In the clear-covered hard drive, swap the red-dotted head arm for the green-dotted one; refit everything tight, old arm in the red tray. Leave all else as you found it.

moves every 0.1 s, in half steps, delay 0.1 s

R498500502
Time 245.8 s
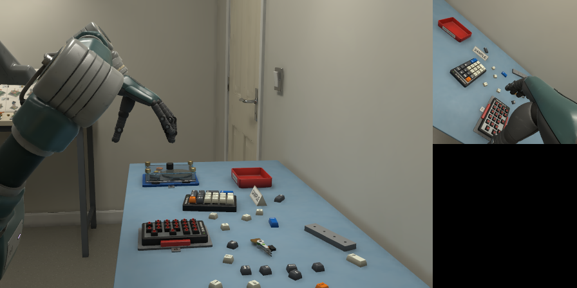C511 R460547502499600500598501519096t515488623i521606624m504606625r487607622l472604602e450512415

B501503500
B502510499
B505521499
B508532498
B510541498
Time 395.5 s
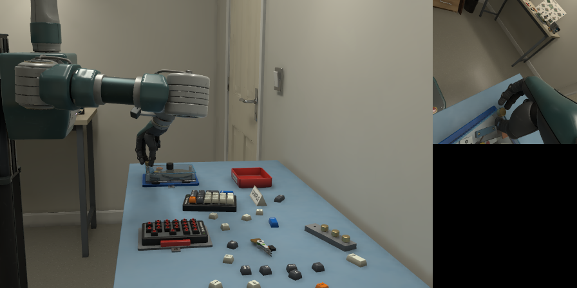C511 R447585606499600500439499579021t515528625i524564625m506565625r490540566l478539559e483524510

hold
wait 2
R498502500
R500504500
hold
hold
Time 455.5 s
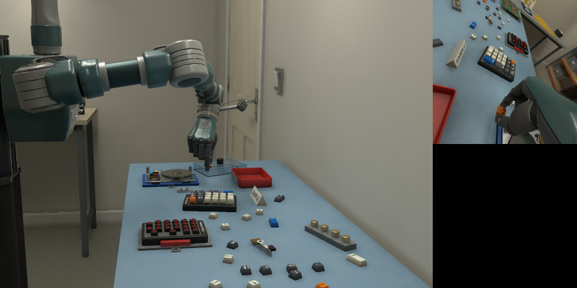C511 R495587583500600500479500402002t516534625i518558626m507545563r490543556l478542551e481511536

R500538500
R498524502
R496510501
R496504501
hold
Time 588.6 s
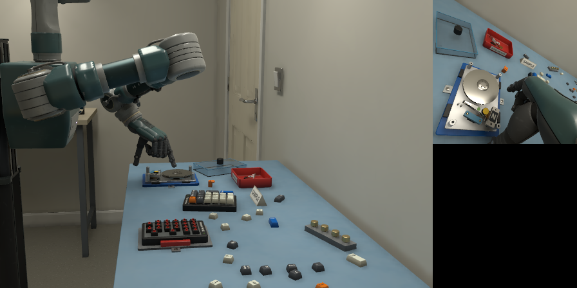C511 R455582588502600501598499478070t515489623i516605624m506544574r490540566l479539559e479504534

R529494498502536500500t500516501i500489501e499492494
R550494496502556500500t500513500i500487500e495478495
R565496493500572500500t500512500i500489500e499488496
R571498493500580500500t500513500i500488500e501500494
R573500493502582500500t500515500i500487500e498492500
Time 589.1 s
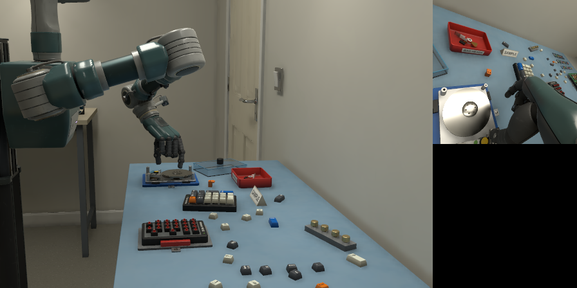C511 R467581586501600501577500436041t515510624i515588625m506544574r490540566l479539559e478501533

R575498493502582500500t500512500i500488500e498496502
R575496495500582500500t500509500i500488500
R573498493500580500500t500507500i500488500
R567500492500576500500t500501499i500496499
R552508495500566500500t500498500i500499500
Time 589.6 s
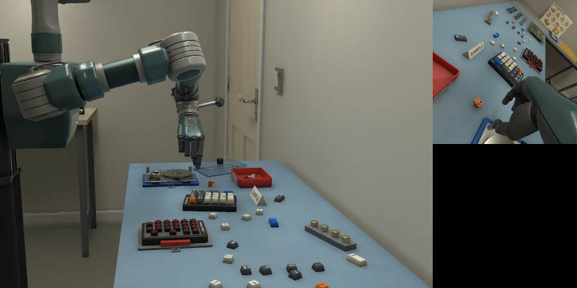C511 R488581584501600501511500401016t515525624i515569625m506544574r490540566l479539559e479504533

R533516497500552498500t500502500i500497500
R516528499500528498500t500503500i500495500
R506532499500510498500t500500501i499500500
R500522502t500501500i500499500
Rt500505499i500496499m500500499r500500499
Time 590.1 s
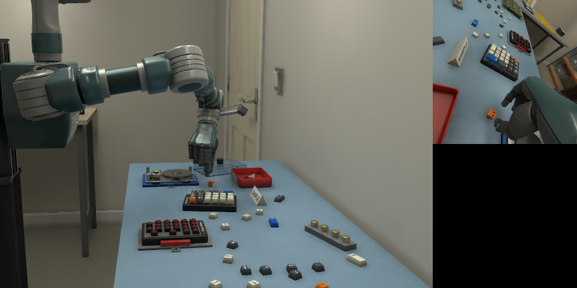C511 R495587583501600500479500402015t515526625i515567625m506544574r490540566l479539559e480511534

Rt500502500i500499500m499500500r500501500
R498498500t500505499i500496499m500500499r500500499
R500504500t500499501i500501501m500500501r500500501
R504518499500496502500t500499500
R506530499500494502500
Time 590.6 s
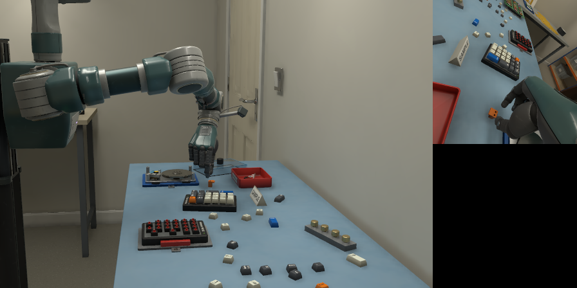C511 R495588583501600500480501402010t515529624i515565625m506543574r490540566l479539559e480512535

R504528501
R500518502
R498508502
hold
hold
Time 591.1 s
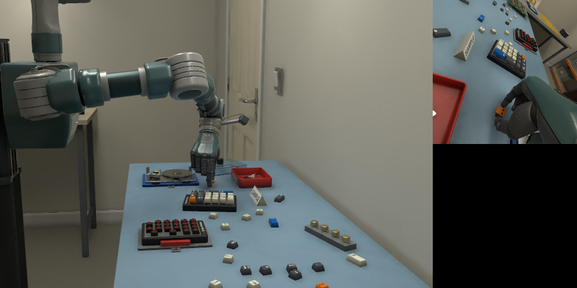C511 R496594583501600500482500402012t515528624i515566626m506543574r490540566l479539559e481515536

Rt500504500i500495500
R496500499t500505500i500494500
Ri500493500
Rt500504500i501493500
Rt500502500
Rt500504499i501494498m500500499r500500499
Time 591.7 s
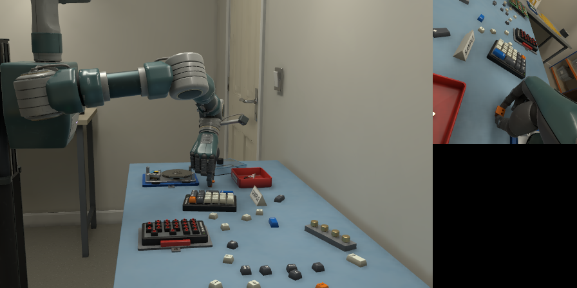C511 R496594583501600500482500402004t515532625i516559627m506544574r490540566l479539559e481515535

Rt501509497i502490496m500500497r500500497l500501498
Rt501514495i502487494l501500497
Ri502488495m500500497r500500497
Rt501514496i502487496m500500497r500500497l501500497
Ri502487496m500500497r500500497
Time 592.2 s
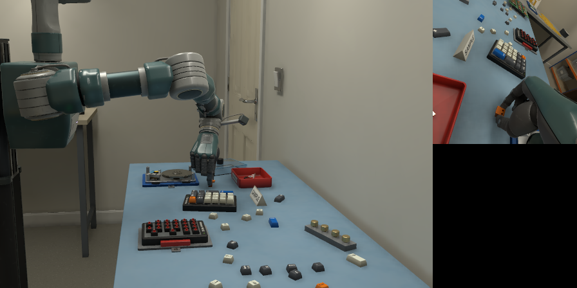C511 R496594583501600500482500402003t515533624i516558625m506544571r490540563l479539557e481515535

Rm500500497r500500497l500500498
Rt502513496i502486495m500500497r500500497l500500498
hold
Rm500500497r500501497l500501498
hold
R498496500m500500497
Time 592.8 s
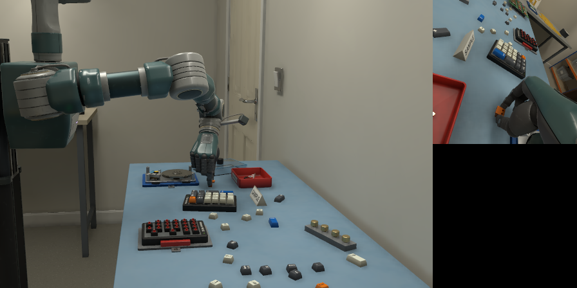C511 R496594583501600500482500402003t515533624i516558626m507544567r491540559l479539553e481515535

R498492500
R498488502m500501498r499501499l500501499
R498484502
R498466502
R493448503r500502499l500501499
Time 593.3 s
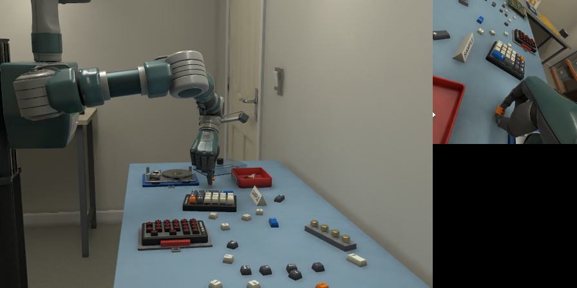C511 R496592583501600500482500402003t515533624i516558626m507545563r490541557l479541552e481514535

R470442516
R442452533500502500500
R419472546e496508528
R407492554e501544535
R402502557500502500500e494544546
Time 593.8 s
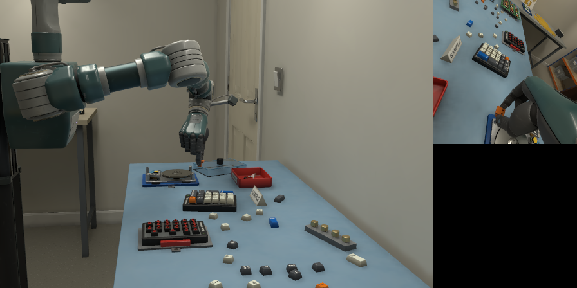C511 R482579591501600500481501402003t515533624i516558626m507545563r490543556l478542551e479512539

R402502557
R402502555
R410504550
R438522534e487532540
R470534518e496550520
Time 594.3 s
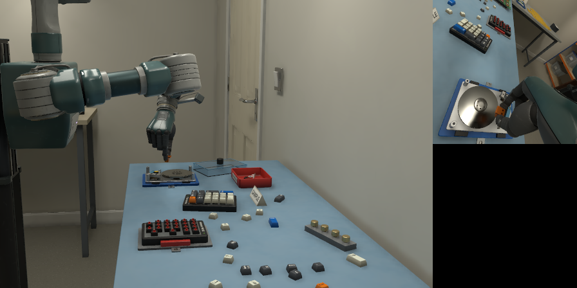C511 R458581605501600500481501402003t515533624i516558626m507545563r490543556l478542551e475518554

R489526506e501538506
hold
R498500498
hold
hold
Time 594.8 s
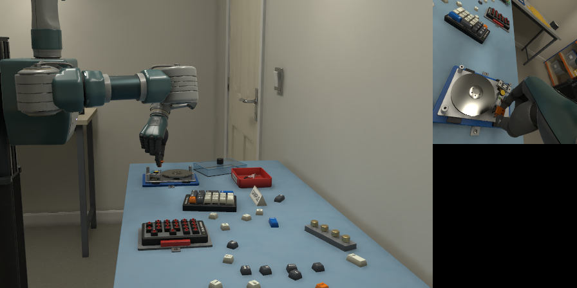C511 R455585606501600500480501402003t515533624i516558626m507545563r490543556l478542551e475522555

R498498500
R496500499498504500500
R494506501496506501500
R493510503496508501500
R496510501
R498508500
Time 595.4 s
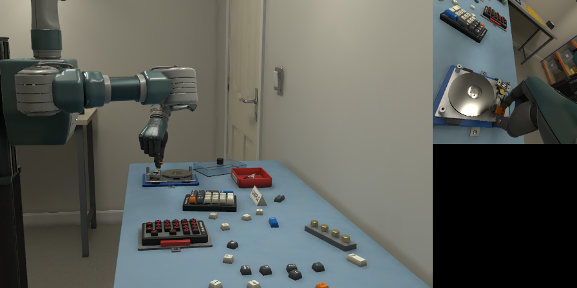C511 R455586607500600498476498403003t515533624i516558626m507545563r490543556l478542551e474524556

R498506500
R498504500
R498504500500502500500
R498504500
R498504500500500500500
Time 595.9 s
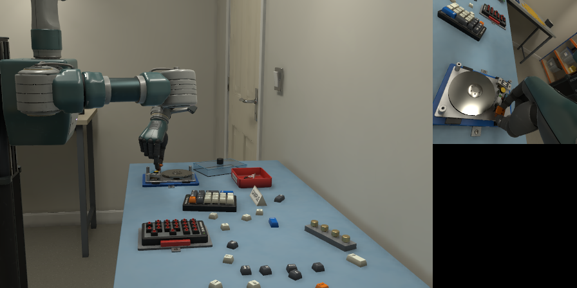C511 R455588607500600498475498403003t515533624i516558626m507545563r490543556l478542551e474525556

R498500500
hold
hold
Rt503513496
hold
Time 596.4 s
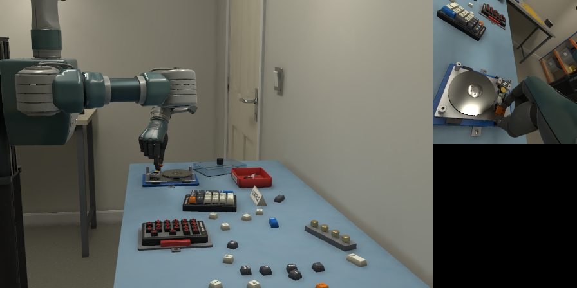C511 R454588607500600498475498403003t515533624i516558626m507545563r490543556l478542551e474525556

hold
hold
R498498498
R498496500
R496498499
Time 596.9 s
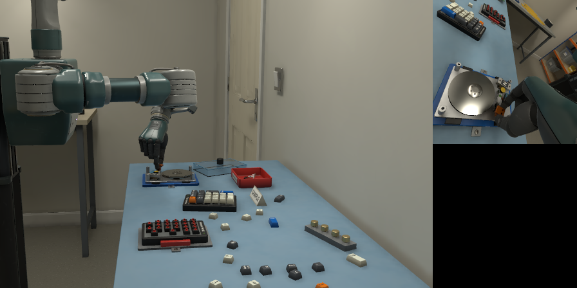C511 R455588607500600498475498403003t516533624i516558626m507545563r490543556l478542551e474524556

hold
R496502499
hold
R498504500
R498504500
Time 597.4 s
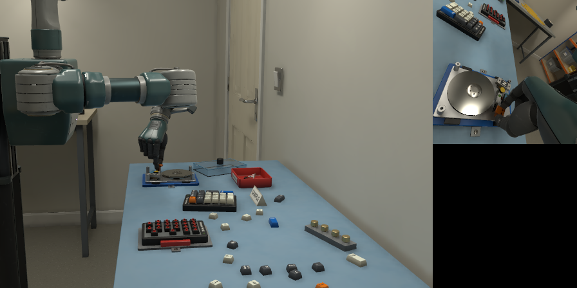C511 R454588607500600498475498403003t516533624i516558626m507545563r490543556l478542551e474525556

R498504500
hold
R498498500
hold
Rt500513496
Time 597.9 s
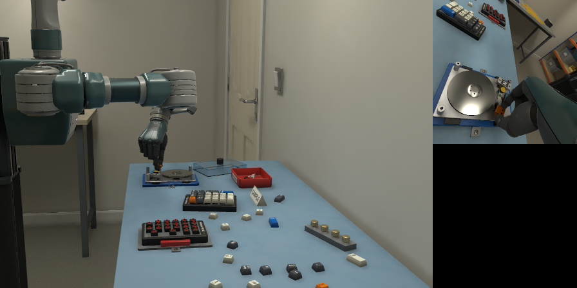C511 R454588606500600498475498403003t517533624i516558626m507545563r490543556l478542551e474525556

hold
hold
hold
hold
R498496502
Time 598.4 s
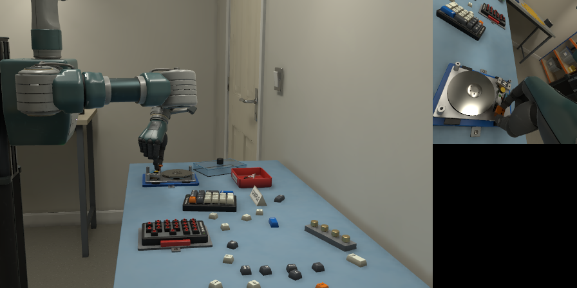C511 R454588606500600498475498403003t516533624i516558626m507545563r490543556l478542551e474525556

R498494500
hold
R501498496
R501502496
hold
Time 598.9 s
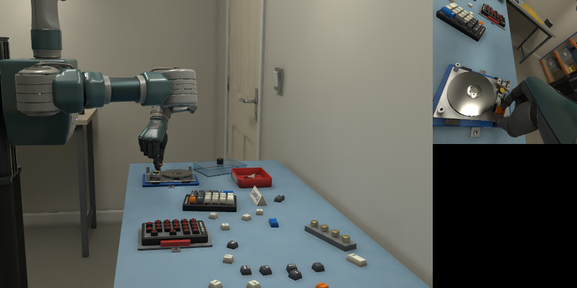C511 R454588606500600498475498403003t516533624i516558626m507545563r490543556l478542551e474524555

R498504500
R498504500
R498504500
R498504500
R498504500
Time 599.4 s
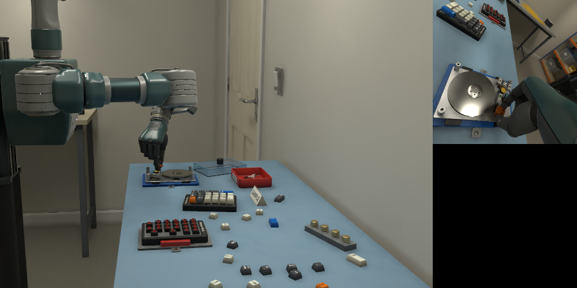C511 R454588606500600498475498403003t516533624i516558626m507545563r490543556l478542551e474525556

R498504500
R498504500
R498498500
hold
hold
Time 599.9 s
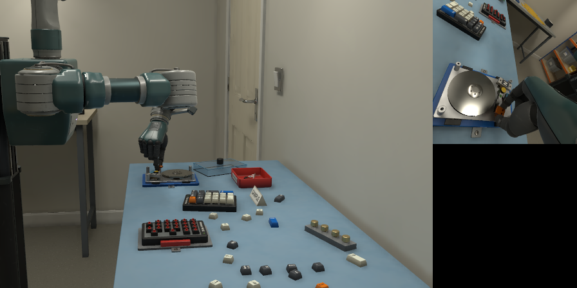C511 R454589606500600498475498403003t516533624i516558626m507545563r490543556l478542551e474525556

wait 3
Rt500508498i501491497
Rt500502499i500498499
Rt500499500i500501500
Rt500499500i500501500
Rt500498500i500502500
Rt500498500i500502500
Rt500495500i499507500m500500502r500499502l500499501
Rt500496500m500501504r500497503l501498505
Rt500499500i500504499m500500505r500498506l500499504
Ri500501499m500499508r500499504l501498504
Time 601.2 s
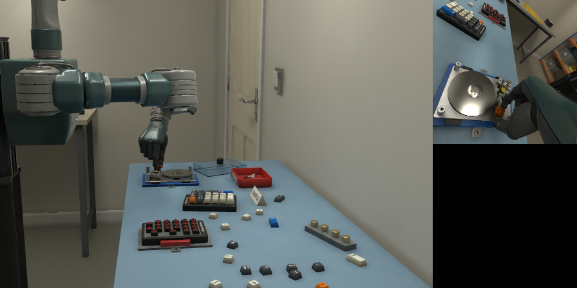C511 R454588606500600498475498403014t515527624i515566626m507545566r490541558l478540553e474525556

R498496500t500501500m500497505r500500503l500499504
R499482504502498498500m500499504r500500502l501499504
R500472510504496499500m499500502r500500502
R499482522504494499500m499500502r500500502
R500500529502494500500r500500502l500500501
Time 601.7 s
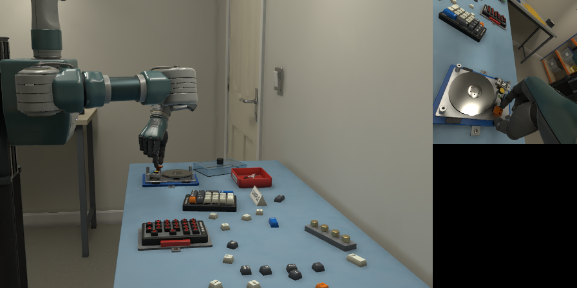C511 R455585607500600499477500403012t515528624i515566625m507543572r490540563l479539558e474523556

R500512518m500500501r500500502
R499516504r500500502
R500516498500500498500
R500516500
R500512500i500499501
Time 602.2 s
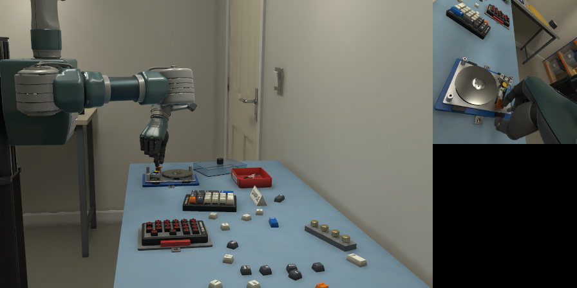C511 R455587611500600500479500402012t515528624i515566625m506543574r490540566l479539559e472524560

R498508500
R498500500
R498496500
R498496500
Ri500499500
